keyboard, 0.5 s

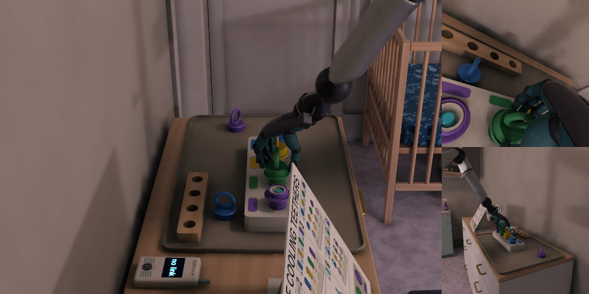R 101 745 1255, 0 100 1, -91 -1 41, 49, tips 14 17 124, 21 81 125, 3 80 126, -12 74 122, -27 75 110. Base. Camera 839, -2 48 87, 100 4 0

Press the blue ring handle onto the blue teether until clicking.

> a10 r63 s5 e5 z17 thumb 1 -9 0 index 0 3 0 middle 1 4 0 ring 0 11 0 little 0 11 0
